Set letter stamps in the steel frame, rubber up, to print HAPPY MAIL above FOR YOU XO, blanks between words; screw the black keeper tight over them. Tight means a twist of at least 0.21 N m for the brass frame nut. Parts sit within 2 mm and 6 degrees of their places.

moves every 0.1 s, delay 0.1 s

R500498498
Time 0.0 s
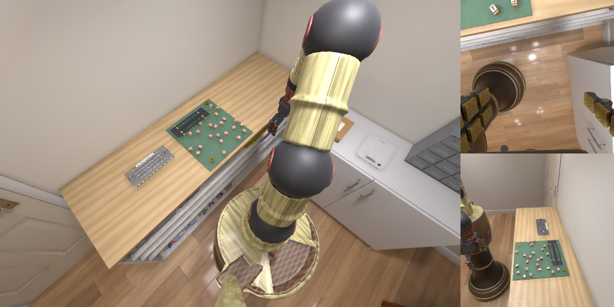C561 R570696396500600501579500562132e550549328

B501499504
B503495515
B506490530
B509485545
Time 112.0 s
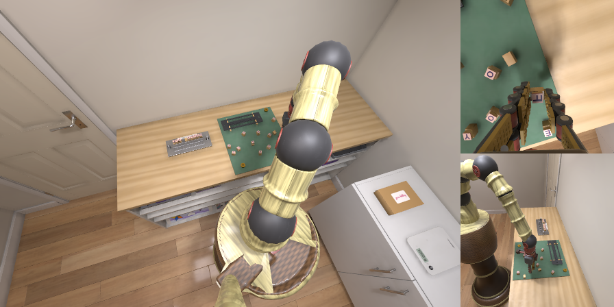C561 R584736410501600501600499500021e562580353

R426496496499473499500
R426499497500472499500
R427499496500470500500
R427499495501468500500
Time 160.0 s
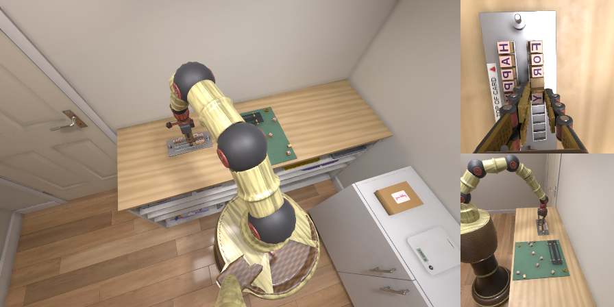C561 R447744403502600491528491404021e483594352

R501502499502500501500
R501501499504500501500
R501500499504500501500
R501500499504500501500
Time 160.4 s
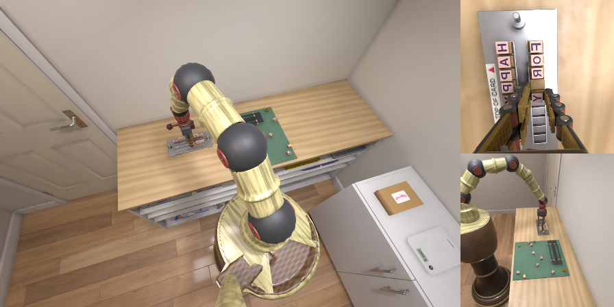C561 R447746403501600494528494404021e483595352

R501500499502500501510
R501500499501500501507
hold
hold
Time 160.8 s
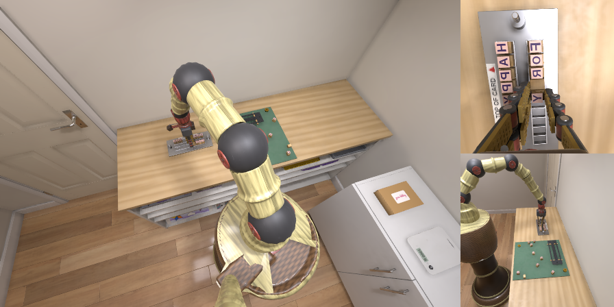C561 R447746403500600497528497404021e482594351

hold
hold
hold
hold
R501488499
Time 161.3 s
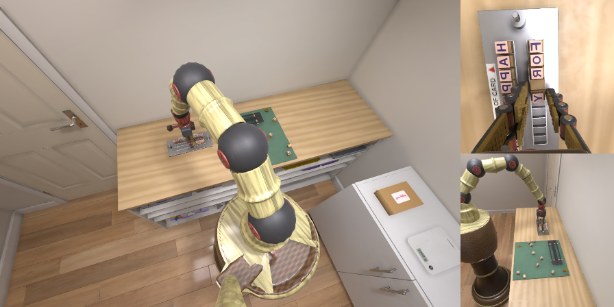C561 R447747402500600497528497404029e483594351

R503478499500498500500
R512466500501492500500
R526464498500485500500
R545471497500477500500
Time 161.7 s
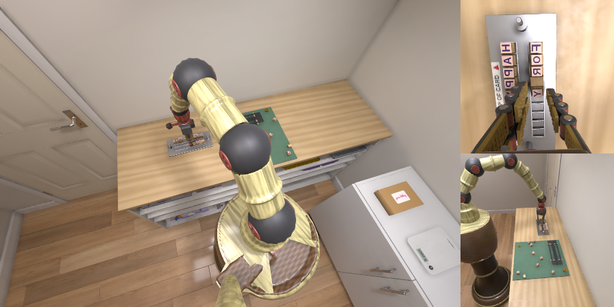C561 R449740402500600498532498405029e485588348

R561484496500471500500
R570495496500466500500
R571498497500463500500
R570500496500462500500
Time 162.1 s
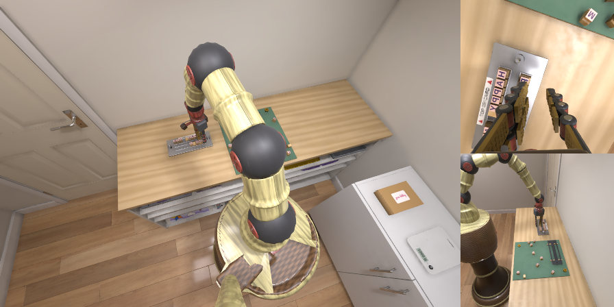C561 R469732401500600499564499424029e497578347

R569501495500462500500
R562504496501463500500
R552509496501464500500
R534516497500468500500
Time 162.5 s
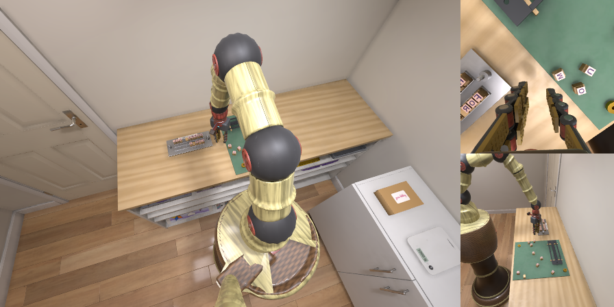C561 R496733400499600500594500466029e512574348

R518520498500474499500
R506518499500484499500
R500511499
R500504498
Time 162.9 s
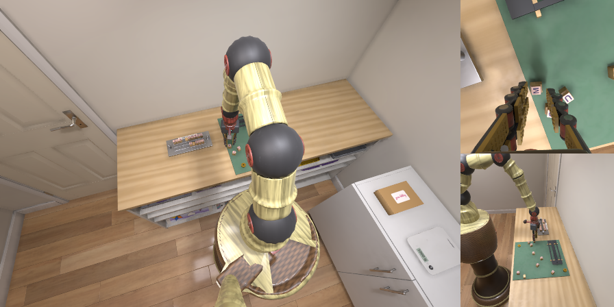C561 R505740399499600500600501502029e516578352

hold
hold
R500498499
hold
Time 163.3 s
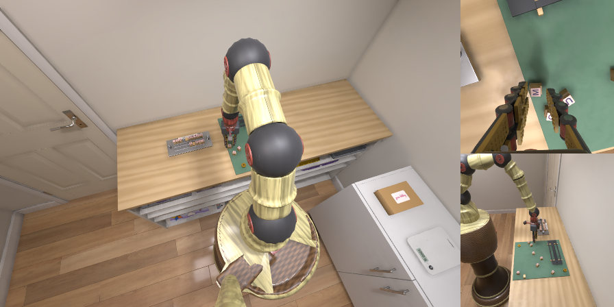C561 R505742399500600500600500503029e516579352

hold
hold
R498498498
hold
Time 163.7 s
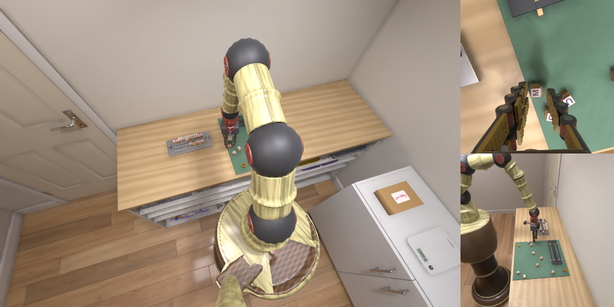C561 R505742399500600500600500502029e516579352

hold
hold
R499500499
R499502499
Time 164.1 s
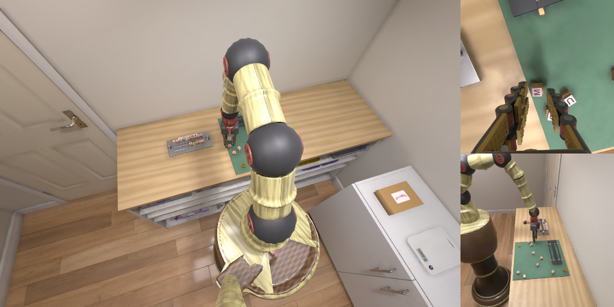C561 R505742399500600500600500502029e516579352

R499505499
R500507499
R500509499
R500508499501500500489
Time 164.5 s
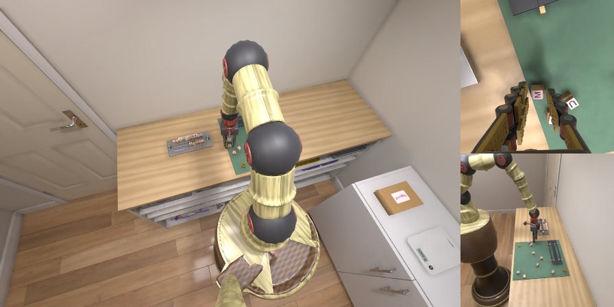C561 R505745399500600500600500502029e516581353

R500505498
R500503498
hold
hold
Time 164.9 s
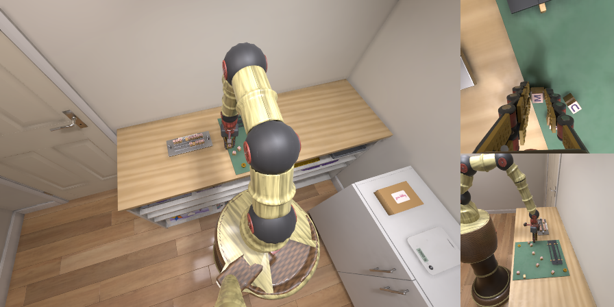C561 R505747399500600501600500502022e515583354

hold
R500488499
R498476499500501500495
R486463501500508499500
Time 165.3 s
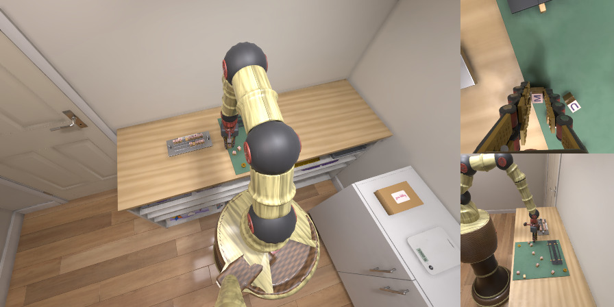C561 R505745399500600501600500502021e515583354

R470460502499516498500
R449470508499525498500
R433485511499530498500
R425497512499534498500
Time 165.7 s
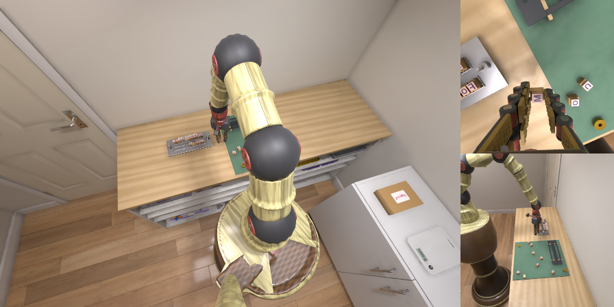C561 R490732402502600500597498477021e509575349

R423499512499536498500
R425498511499538498500
R427498510499538499500
R432499509499536499500
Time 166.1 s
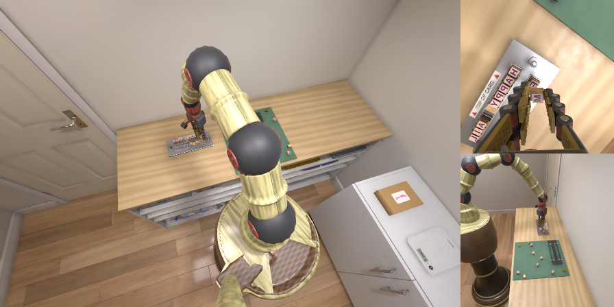C561 R461732406505600496574493433021e493582349

R439502508499534500500
R452507507499531500500
R467511505499526501500
R482512503500516501500
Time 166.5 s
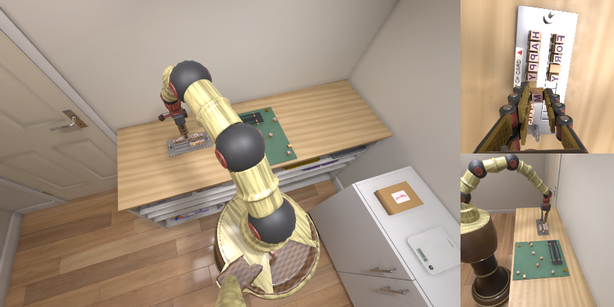C561 R438734410504600491537490408021e481593351

R494510501
R500505500
hold
hold
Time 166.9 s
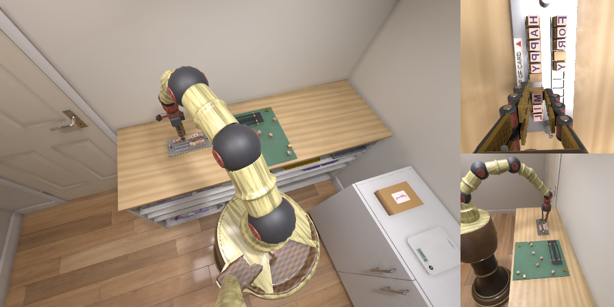C561 R435738410503600491529491405021e478598352

hold
R501499500
R502499501
R503499501
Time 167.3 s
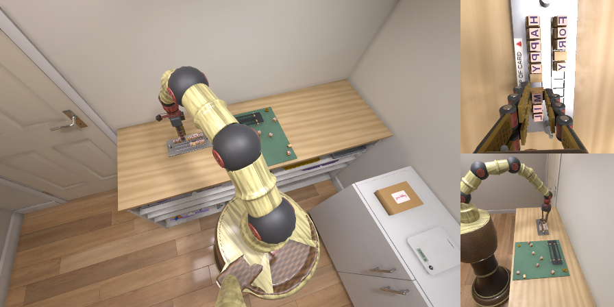C561 R435738410503600491529491405021e478598353

hold
hold
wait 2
R501499499
R501501499
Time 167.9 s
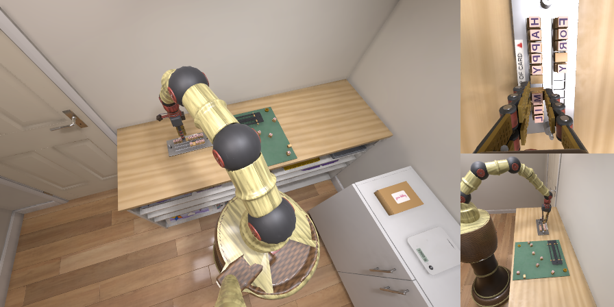C561 R435739411503600491529491405021e478598353

R501503499
R501504499
R501504499
R501504500
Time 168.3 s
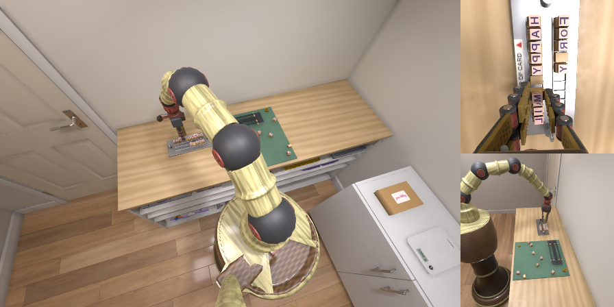C561 R435740411503600491529491405021e478599353

R501505500
R501505500
R501505499
R501504499
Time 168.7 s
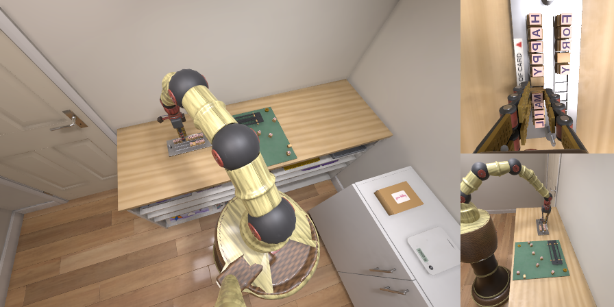C561 R435743411503600491529491405021e478601354

R501504499
R502504499
R502503499501500501500
R502502499503500502500
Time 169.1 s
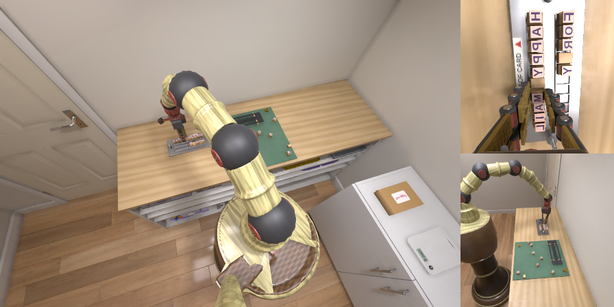C561 R435745411503600491529491405021e477603354

R501500498504500502500
R501499498504500501500
R501500499
R501500499502500500510
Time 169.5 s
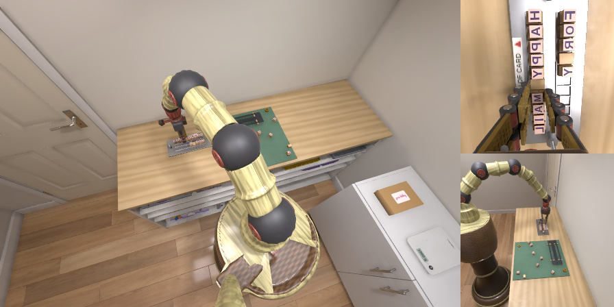C561 R435746410501600496529496404021e477601353

R501499500501500500507
hold
hold
hold
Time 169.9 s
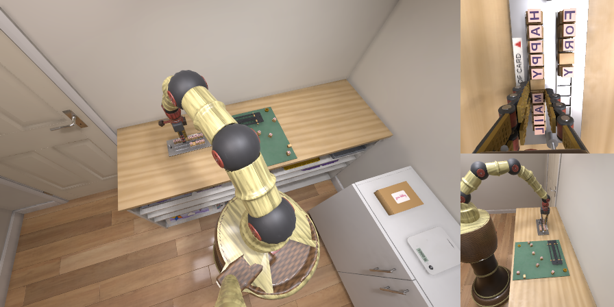C561 R435746410501600497529497404026e477601353

hold
hold
hold
R501499499
hold
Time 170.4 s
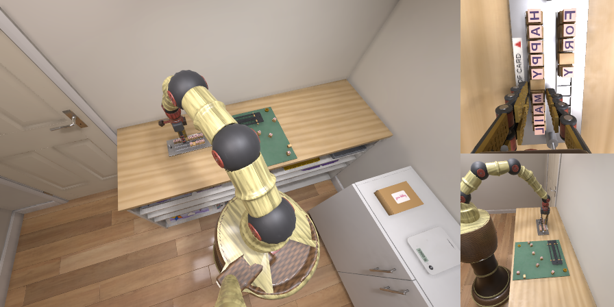C561 R435746410501600497529497404029e477601353

hold
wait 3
R502497499
hold
hold
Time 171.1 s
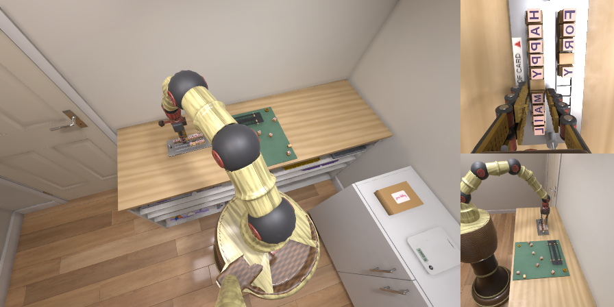C561 R435746410501600497529497404029e477601352

hold
R501488499
R503476499500499501500
R514464496500495501500
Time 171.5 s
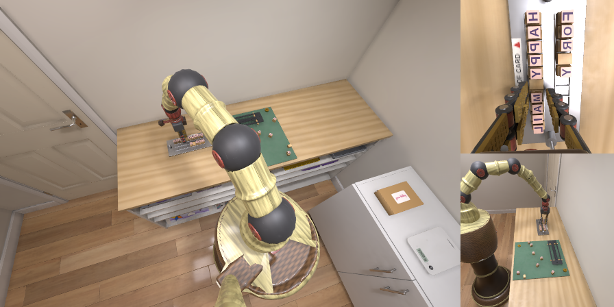C561 R435744410501600497529497404029e478600352

R531464490500489500500
R550473486500483500500
R564486482500478500500
R572497479500475500500
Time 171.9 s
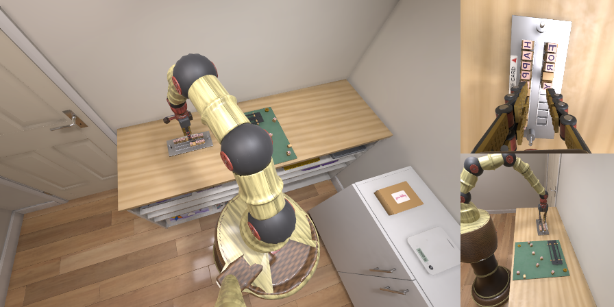C561 R449732406501600498545498411029e485586348

R572499479500474500500
R572499479500473500500
R572499479500472500500
R572499479500471500500
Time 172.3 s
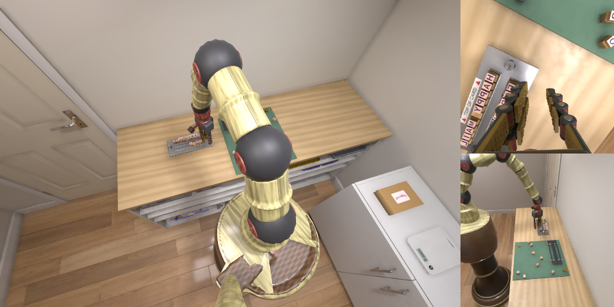C561 R477732398500600500574500433029e499576345

R570500479500472499500
R565503480500474499500
R556508483500475499500
R539515488500478500500
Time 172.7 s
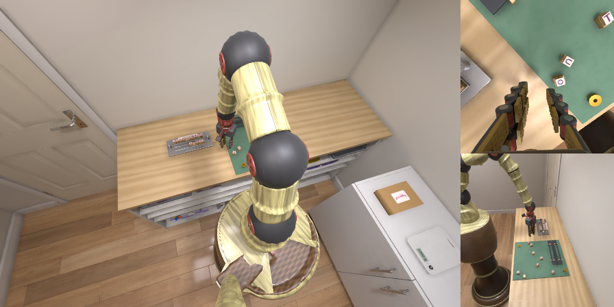C561 R503733390499600500594501465029e514571344

R521520494500481500500
R508519496500489499500
R502513498
R500505499
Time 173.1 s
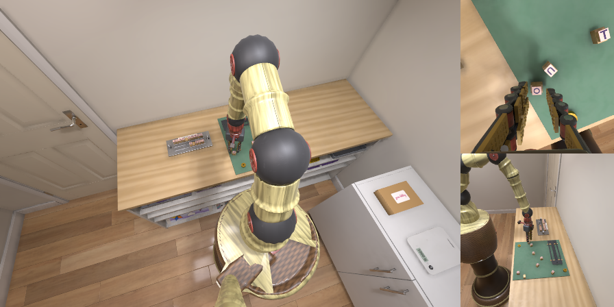C561 R511741388499600500599501486029e520575347

hold
hold
hold
hold
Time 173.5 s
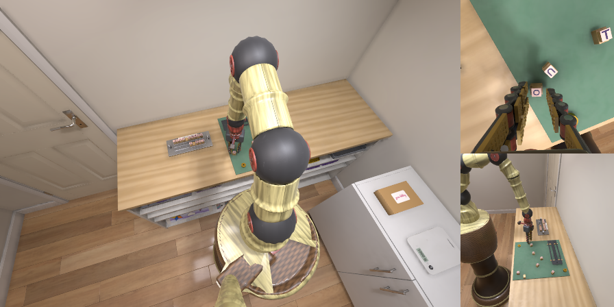C561 R512742388500600500599500486029e520576348

R498499499
hold
hold
hold
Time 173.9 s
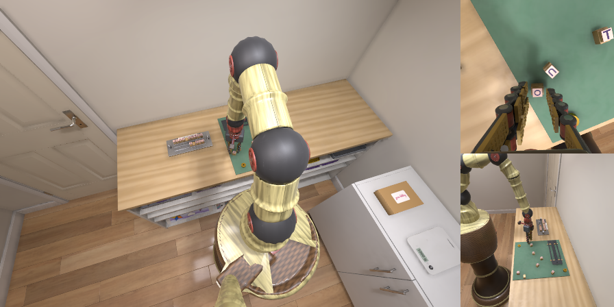C561 R511742388500600500599500486029e519576348

R500500498500499500500
R500502499
R500505499500499500500
R500507499
R500508498
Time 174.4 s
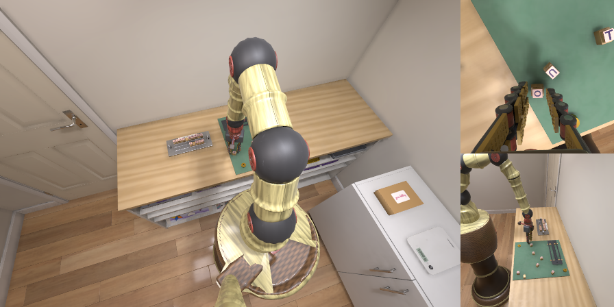C561 R511743388500600500599500487029e519577349

R500508498500500500489
R500505499
R500503499
hold
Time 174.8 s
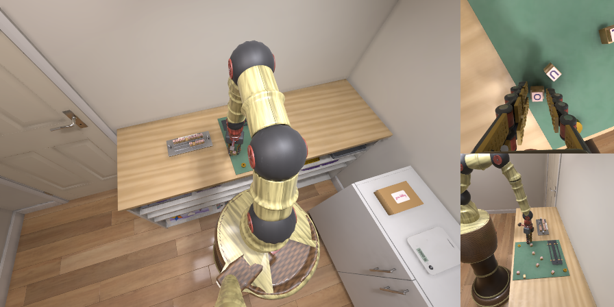C561 R511747387500600499599500487029e519580351

hold
hold
hold
hold
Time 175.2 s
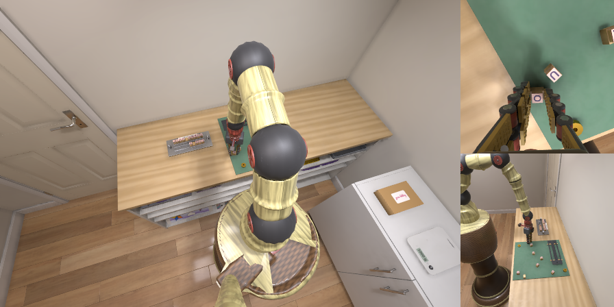C561 R511747388500600500599500487022e519580351

R500498499500500500495
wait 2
R500488498
R498477499501498500500
R489465501501490500500
R478463501500480499500
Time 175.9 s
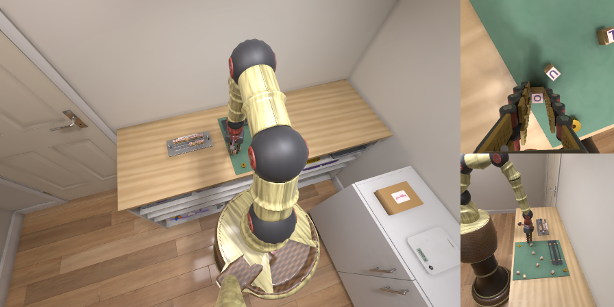C561 R511743388500600500599500487021e519577348

R460471506500470498500
R445484509499462498500
R436495511500457498500
R434498512501454499500
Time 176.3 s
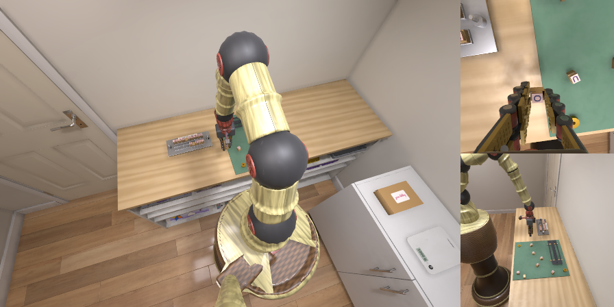C561 R497733391502600501597498525021e510571344

R435499510501452499500
R436498509502450500500
R437498509502450500500
R439498510502452500500
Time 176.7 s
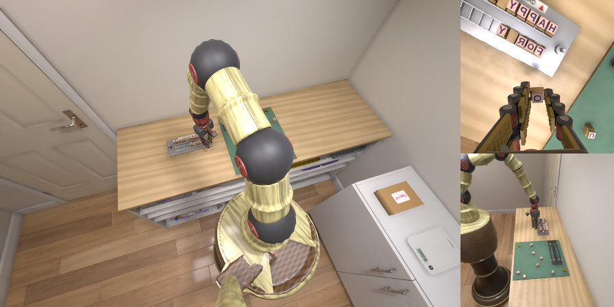C561 R471732395504600504561495579021e496575342

R445501509502454500500
R454505508502457501500
R467509506502461502500
R479511504502468502500
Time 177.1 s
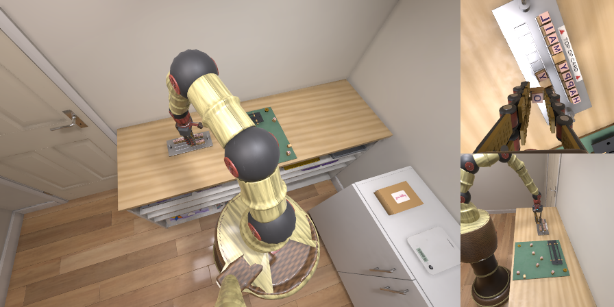C561 R449733399501600508501492600021e485580342

R491510502501480502500
R498509500
hold
hold
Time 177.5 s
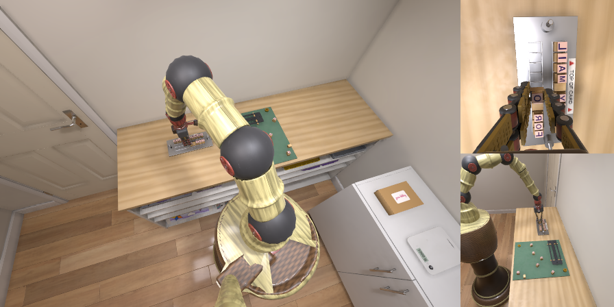C561 R443738400497600509471490595021e482584343

R501499500
hold
hold
hold
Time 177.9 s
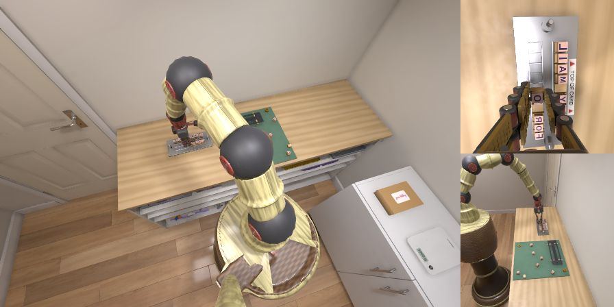C561 R442739400497600509471490595021e482585344

hold
R503498500
hold
hold
hold
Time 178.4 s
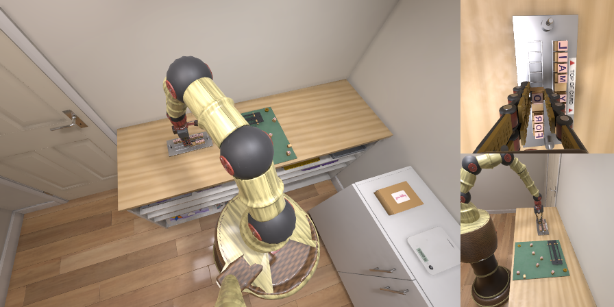C561 R443738400497600509471490595021e482584344

hold
R501499500
R501501500
R502503500
R502504499
R502504499501500500500
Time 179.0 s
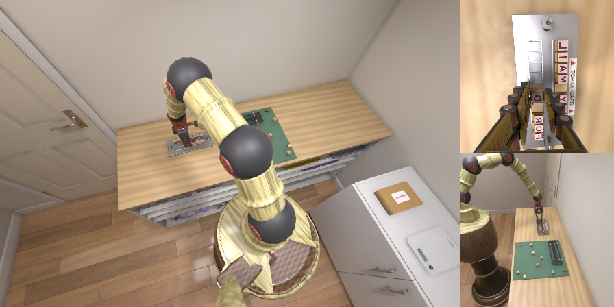C561 R443740400497600509471490595021e482585344

R501504499
R501505500
R501505500
R501505500
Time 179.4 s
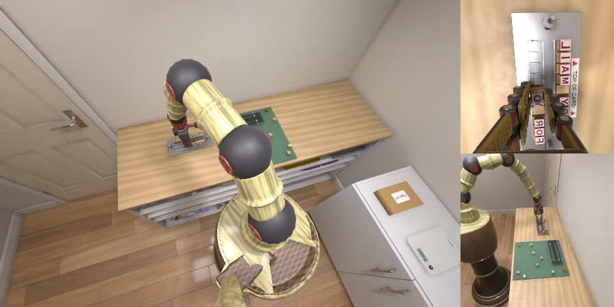C561 R443742400497599510471490595021e481587345

R501504499
R501504499
R501503500499500500500
R501503501498500499500
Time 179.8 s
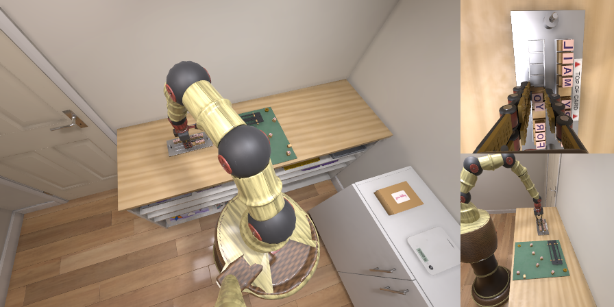C561 R443745400497599510471490595021e481589345

R501502501497500499500
R501502500496500499500
R501500500496500499500
R501500500
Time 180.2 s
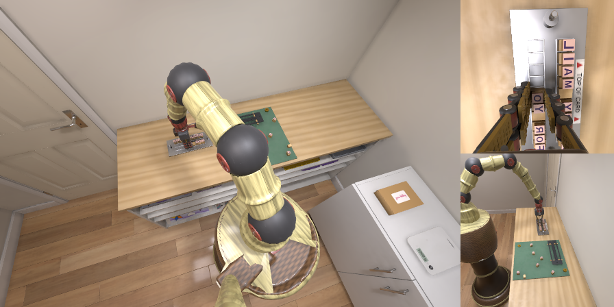C561 R443746400499600505471495596021e480591347

R501499500499500500510
R501499500500500500507
hold
R501499499500500500500
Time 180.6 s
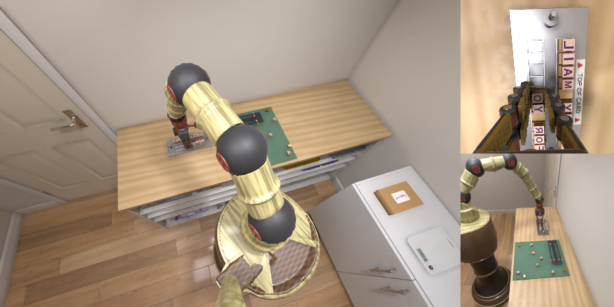C561 R443746401499600503471497596023e480592348

hold
hold
hold
hold
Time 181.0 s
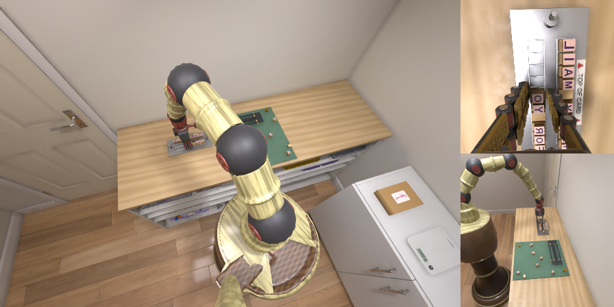C561 R443746400499600503471497596029e480592348

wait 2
R501488500
R503477500500501500500
R508467500500509500500
R517467498500518500500
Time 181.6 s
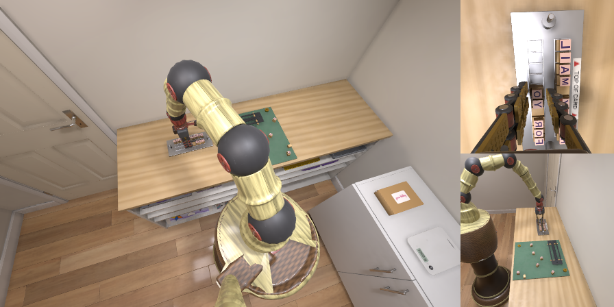C561 R443741400499600504472496596029e481589346

R531473498500527500500
R544483497499533500500
R552493497499538500500
R553497497499541500500
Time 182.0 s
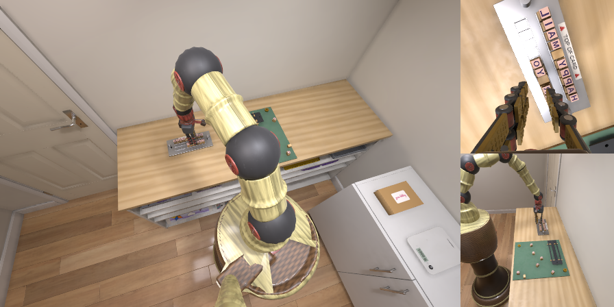C561 R456732400500600503511497599029e489579344

R553499496499544500500
R552498496499546500500
R553499494499547500500
R552498495500548499500
